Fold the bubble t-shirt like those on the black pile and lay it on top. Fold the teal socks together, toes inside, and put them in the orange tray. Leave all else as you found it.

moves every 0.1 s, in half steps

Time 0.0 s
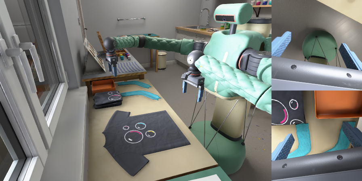C527 R452608535500600500459500591110e510571646 L573618453500600500459500591110e643587352

R502496500 L502498500
B501504498
B503513494
B506526488
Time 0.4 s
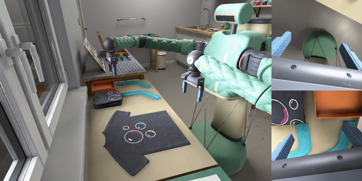C527 R453608535500600500460500592110e511571645 L572618451501600499460501592110e642587350

R504496494 B509539483
B512550478
B514558474
B515563471
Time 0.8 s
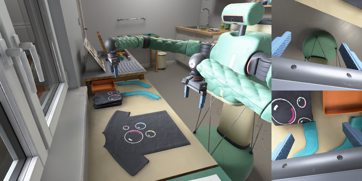C527 R456608527500600500466500594110e520570635 L570618436500600500466500594110e634587332

B515564472
B515563472
B514558474
B512549478
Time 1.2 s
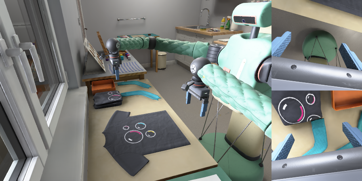C527 R460608519500600500474500597110e533571622 L567618419500600500474500596110e621587311

B510540483
B507528488
B503514494
hold
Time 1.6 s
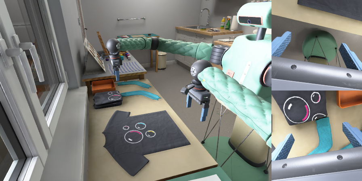C527 R461608515500600500477500597110e538571615 L565618412500600500477500597110e615587301

hold
hold
hold
R502498494500498500496 L498500496500502500496
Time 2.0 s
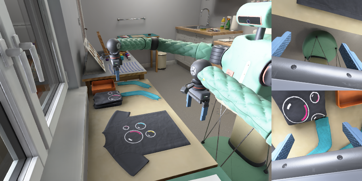C527 R461608516500600500477500597110e538571615 L565618413500600500477500597110e615587301

R502500492500496500492 L494500496500504500492
R502502488500492500500 L486500494500508500500
R502504482500490500495 L480502492500510500495
R500506474500486500500 L470504488500514500500
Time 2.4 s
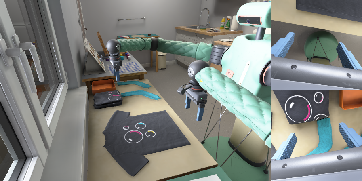C527 R461609513500600500471500596097e537571613 L561619412501600500482500598097e615588301

R500508468500482500496 L464506486500518502496
R500512462500478500500 L456508482500522502500
R502514458500476502496 L454508482500524500496
R502514454500474502500 L448510480500528500500
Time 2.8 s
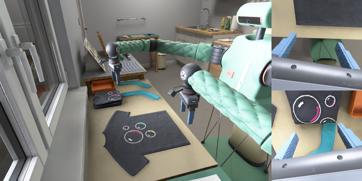C527 R461613505500600500456500590089e534572609 L552621408501600500499500600089e614590302

R502516448500470500496 L442510478500530500496
R500518448500468500500e472504450 L438512474500532502500
R500520444500466500495 L434512474500532502495
R500518442500466500500 L430514474500534502500e482506510
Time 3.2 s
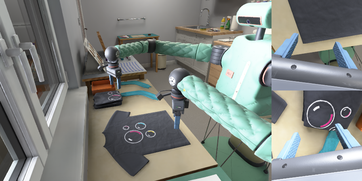C527 R460616496500600500439500579080e529573601 L540623404500600500518500598080e611592303

R500520438500464500496 L426514474500536502496
R498522438500464500500 L426514472500536502500
R500524436500462500496 L424514472500538500496
R498524434500462502500 L422514470500538500500
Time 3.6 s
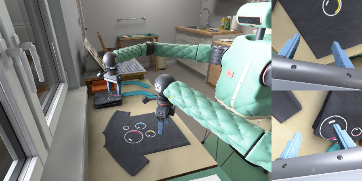C527 R460622481501600501419500558072e524575591 L523627397501600500546499589072e608593306

R498522436498462502496 L422514472500540502496
R500522434498462500500e476512434 L422514472498540502500
R500522436500462500495 L424514472498538502495e466506524
R500520438500462500500 L426514474500536502500e464504526
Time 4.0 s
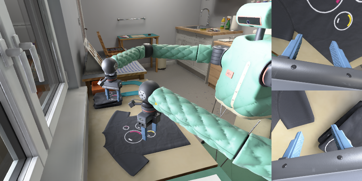C527 R459627467500600501406500534063e520577580 L506631391501600500569500573063e602594309

R500520440500462500496 L426512472500536502496e462502528
R500524442500466500500 L430516476500536502500e460508530
R498520444498468502496 L430510476500534502496e464504528
R500518446498468502500 L434510476500534502500
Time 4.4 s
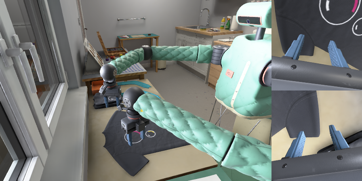C527 R459632455500600500401500510055e517578569 L492634385500600501585499553055e596594314

R500516450500468502496 L440510478498530502496
R500514454500470500500 L444510482498528502500
R500514458500474500495 L448508484500526502495
R500514464500478500500 L454506484500524502500
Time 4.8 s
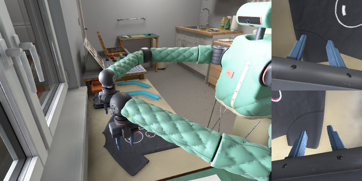C527 R458636445500600501401500490046e516581560 L480637381500600501594500535046e590594318

R502510468500480500496 L460504486500520500496
R500508474498484500500 L468504490498516500500
R500504480498488502496 L474502492498514502496
R500502486500492502500 L484500496500510502500
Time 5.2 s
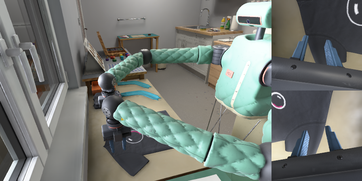C527 R458638440500600500402500479038e515582554 L473639379500600500597500524038e586594322

R502500492500494500500 L490498498
R502498496 L496498500500502500500
hold
hold
hold
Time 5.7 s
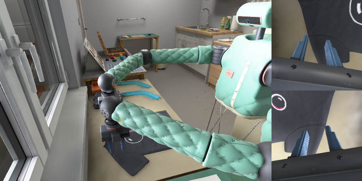C527 R458639439500600500403500477038e515583553 L472639378500600501597500523038e586594322

hold
L502494502
R502494504 L502492504
R504494504
hold
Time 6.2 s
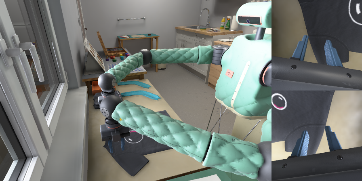C527 R458638439500600500403500477038e515582553 L472638378500600501597500523038e586594322

hold
hold
R500504502 L502504502
R500512502 L502510502
R498522502 L500520502e488510512
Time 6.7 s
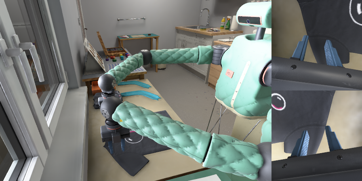C527 R458640439500600500403500477038e515583553 L472640378500600501597500523038e586595322

R498526502 L498526502
R498526502 L500526502498500500500
R500524502 L500522502
R500516502 L500516502
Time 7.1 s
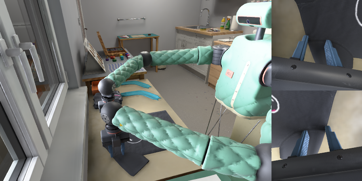C527 R457646439500600500403500477038e515586553 L472646379500600500597500523038e586596323

R502510502 L502512502
R502506502 L502506502
R502504502 L502502502
L502504502
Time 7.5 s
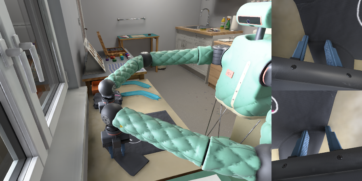C527 R457647439500600500403500477038e515587553 L472647379500600500597500523037e585597323

hold
hold
R502504502500500502492 L500504502500500500492
L502502502
hold
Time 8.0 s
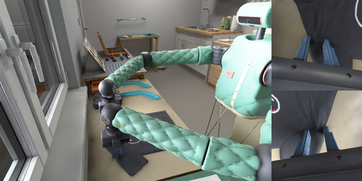C527 R458647439500600500403500477030e515587552 L472647379500600500597500523029e585597323

hold
R500504502500500500494 L500502502500500502495
hold
hold
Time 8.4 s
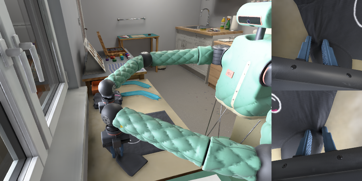C527 R457647439500600500403501477024e515587552 L472647379500600500597500523024e586597323

R500502502500500502494 L500502500498500500493
hold
hold
R502504502500500500494 L502502502500500500494
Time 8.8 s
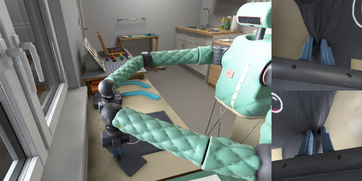C527 R457647439500600500403500477013e515587552 L472647379500600499597500523012e585597323

hold
hold
R502504504498500502495 L502502502500500502496
Re500504490
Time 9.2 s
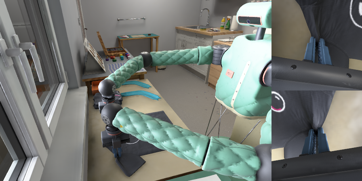C527 R457647439500600500403500477007e515587553 L472647379500600500597500523008e585597323

R500504502500500500500
R500504502500500500495 L500502502500500500495
hold
hold
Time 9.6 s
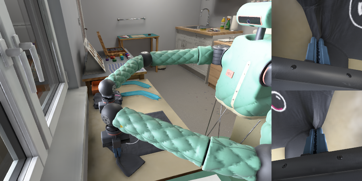C527 R457647439500600500403500477003e515587553 L472647379500600500597500523003e586597323

hold
R500498502 L502496500
R500492502 L502490500
R500480502500500502500 L500480502498500502500
R502468502500500504500 L500466502498500504500
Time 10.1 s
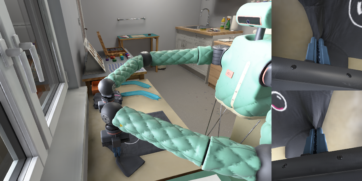C527 R457645439499600500403499477003e515586553 L471645379499600499597501523003e586597323

R500456504500500504500 L500454502
R500450504500500504500e498480490 L500448502500500504500e488494510
R498442502498500506500e498476490 L498442502498500506500e488478508
R498438500498500506500e500476490 L498438500498500506500e490470506
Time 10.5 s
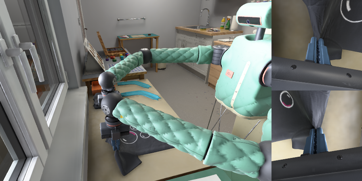C527 R457635439495600499403495477003e515581554 L471635378496600499597505523003e586593322

R498434502498500506500e498478488 L498432500498500506500
R498432502500500506500e500474488 L498430502498500506500
R496430502500500506500 L496430502498500506500
R496432502498500506500 L496432500498500506500
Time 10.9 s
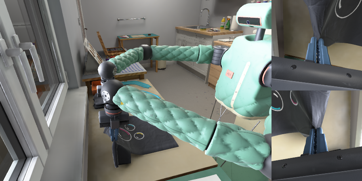C527 R456621439491600499403491477003e515574554 L470621378492600498597509523003e586587322

R496430502498500506500 L496428500498500506500
R498432502498500506500 L496432502498500506500
R498434500498500506500 L496434502498500506500
R496440500498500506500e500476484 L496440500498500506500e488476510
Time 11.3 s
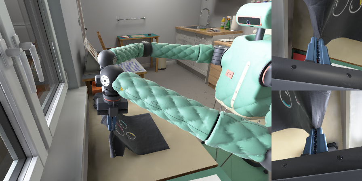C527 R455608439487599497403487477003e516568555 L469608378488599497597513523003e585581322

R496446500500500508500 L496444500498500508500
R494442500498500510500 L494442500498500510500
R494442500498500510500 L494442500498500510500
R492438502496500512500 L492438500496500512500
